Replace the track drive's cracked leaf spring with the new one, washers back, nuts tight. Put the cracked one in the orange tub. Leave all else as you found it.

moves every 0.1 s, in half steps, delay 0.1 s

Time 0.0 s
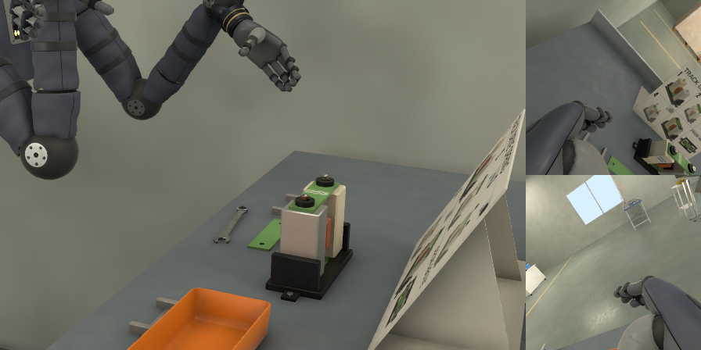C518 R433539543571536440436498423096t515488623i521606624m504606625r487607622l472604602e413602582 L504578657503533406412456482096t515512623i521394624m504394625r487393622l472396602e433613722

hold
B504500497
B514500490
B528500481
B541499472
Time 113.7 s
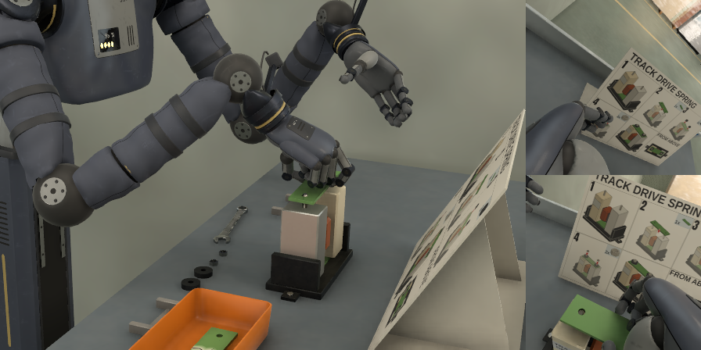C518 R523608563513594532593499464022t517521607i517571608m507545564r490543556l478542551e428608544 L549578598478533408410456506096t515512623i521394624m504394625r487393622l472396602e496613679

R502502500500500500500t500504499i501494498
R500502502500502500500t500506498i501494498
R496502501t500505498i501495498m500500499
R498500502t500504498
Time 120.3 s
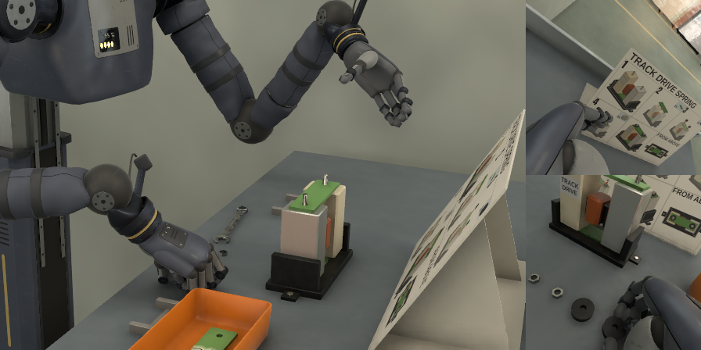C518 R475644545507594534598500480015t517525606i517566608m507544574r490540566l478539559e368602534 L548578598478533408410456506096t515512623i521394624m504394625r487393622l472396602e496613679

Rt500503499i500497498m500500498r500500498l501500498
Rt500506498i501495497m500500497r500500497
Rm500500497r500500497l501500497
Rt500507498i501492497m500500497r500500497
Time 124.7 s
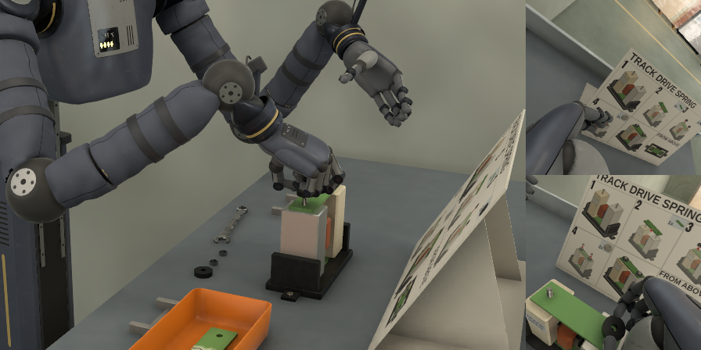C518 R518606549508594533598499480014t518526606i517566608m507545565r490542558l478541553e422602533 L548578598478533408410456506096t515512623i521394624m504394625r487393622l472396602e496613679

R502508500l500500499
Rm500500499
R502506498
R500506498
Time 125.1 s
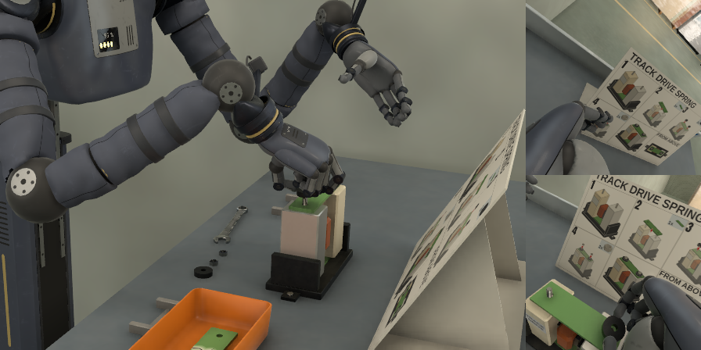C518 R518606549508594533598499480014t517526606i517566608m507545563r490543556l478542551e422602533 L548578598478533408410456506096t515512623i521394624m504394625r487393622l472396602e496613679

hold
R498508500
R496508501
R498506502
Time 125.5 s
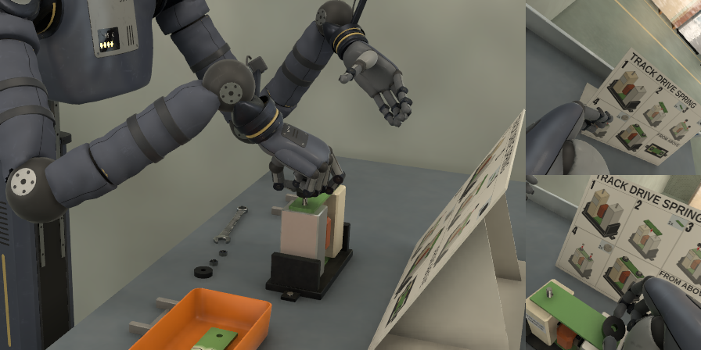C518 R518606549508594533598499480014t517526607i517566608m507545563r490543556l478541551e422602533 L548578598478533408410456506096t515512623i521394624m504394625r487393622l472396602e496613679

R499506504
R501500504t499504498i501494498
R503500503t499502498i501495498
Rm500500502r500500501l501500501
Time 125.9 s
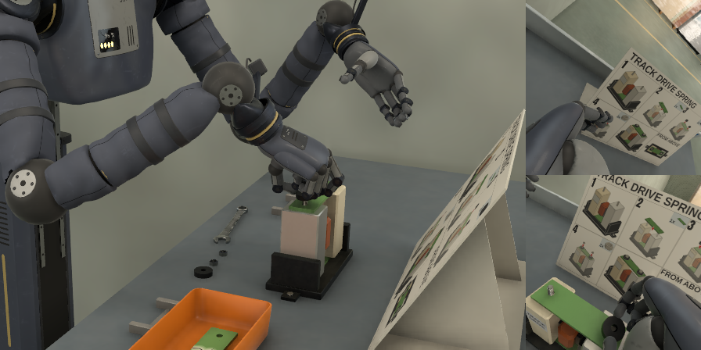C518 R518607549507594533598500480014t517526607i517566608m507545563r490543556l478541551e421602533 L549578597478533408410456506096t515512623i521394624m504394625r487393622l472396602e496613679

R502498498t500503498
hold
R500500498t500504498i501494498m500500499
Rt500505497i501493497r500500499l500500499
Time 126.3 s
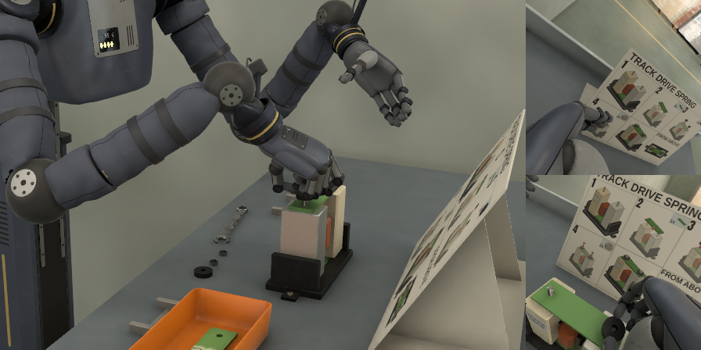C518 R518607549507594533598500480014t517526607i517566608m507545565r490543557l478541552e422602533 L548578597478533408410456506096t515512623i521394624m504394625r487393622l472396602e496613679

Rt500504498i501494498
Rt500502498i501496498
Rt499502498m500500501r500500501l501500501
R500506500m500500502
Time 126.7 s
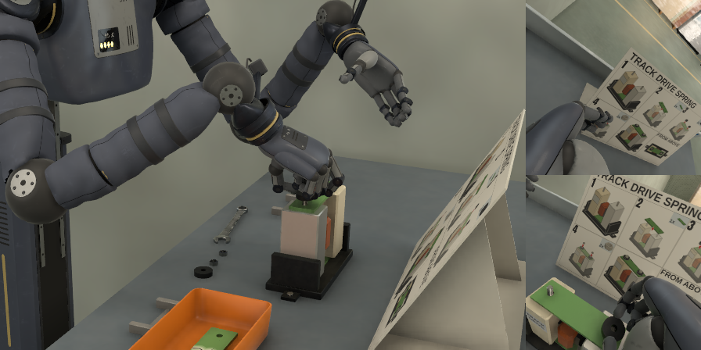C518 R518607549507594533598500480014t517526607i517566608m507544564r490543556l478541551e421602533 L548578597478533408410456506096t515512623i521394624m504394625r487393622l472396602e496613679

R500512500r500500502l501499502
R500516500
R500514498
R500508498
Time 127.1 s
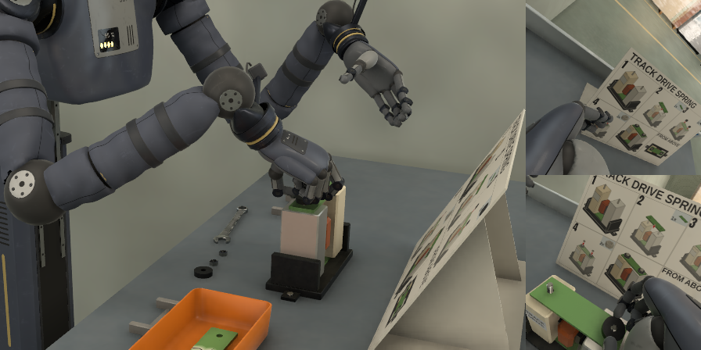C518 R518609549507594533598500480014t517526607i518566608m507544565r490542558l479541553e421603534 L548578598478533408410456506096t515512623i521394624m504394625r487393622l472396602e496613679

R500504500
Rt499503498i500495498
Rt499503499
Rt500502499i501496499
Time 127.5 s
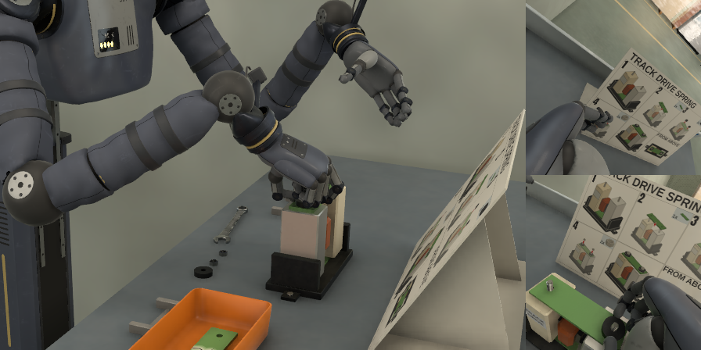C518 R518610549507594533598500480014t517526606i517566608m507545565r490542559l479541553e420603534 L548578598478533408410456506096t515512623i521394624m504394625r487393622l472396602e496613679

Rt500501500i501499500
Rt500499500i500501500
Rt499497500i499502500
Rt499495501i499504500
Rt499495501i499505500
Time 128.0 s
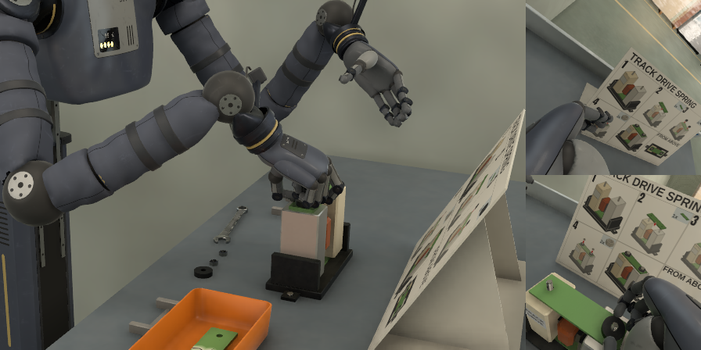C518 R518610549507594533598500480016t517525606i517567608m507545565r490542559l479541553e420603534 L548578598478533408410456506096t515512623i521394624m504394625r487393622l472396602e496613679

Rt500497500i500505500m500499504r500498503l500499502
R500498500t500499499i500503499m500500506l500498503
Rm500500506r500500502
Rm500500504r500500502l501499502
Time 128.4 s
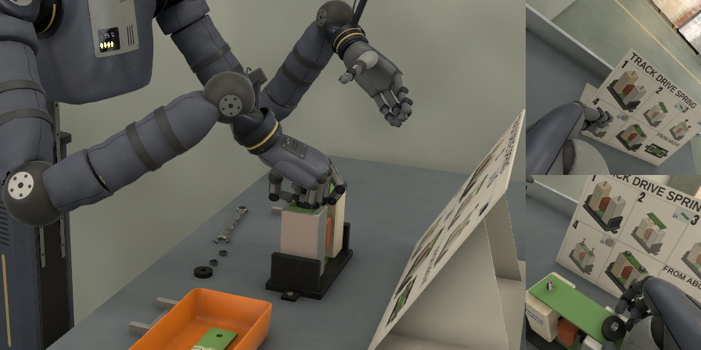C518 R518611549507594533598500480023t516520607i517573608m507544569r490541561l479539555e420603534 L548578598478533408410456506096t515512623i521394624m504394625r487393622l472396602e496613679

Rm500499503r500500502
Rr500500502l500500502
Rr500500502
R500496500r500500502
R495470503498500500500r500500502l500501501
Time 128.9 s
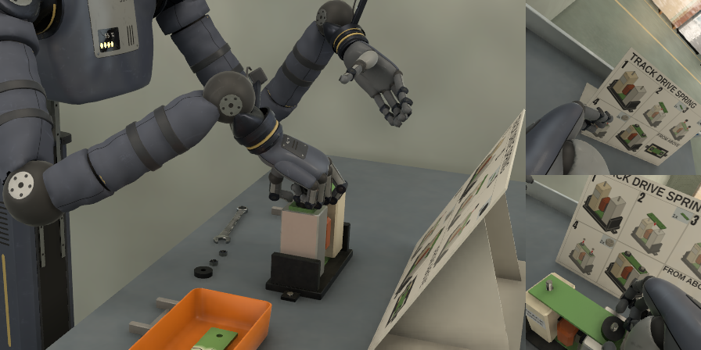C518 R518610549507594533598500480023t516520606i517573607m507543574r490541564l479538558e420603534 L548578598478533408410456506096t515512623i521394624m504394625r487393622l472396602e496613679

R484446509495500497500
R456450521484502490500r500499501
R429474533474502486500
R414504538470502485500e419530505
